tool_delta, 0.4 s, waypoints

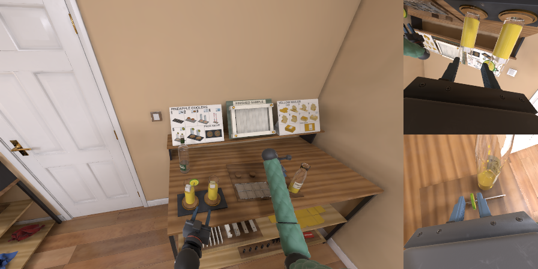R 540 684 639, 64 77 5, 7 0 -100, 28. L 5 651 365, 27 14 95, -96 0 28, 50. Base. Camera 802, 0 51 86, 100 0 0

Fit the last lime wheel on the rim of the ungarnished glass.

R470500533 L500500500
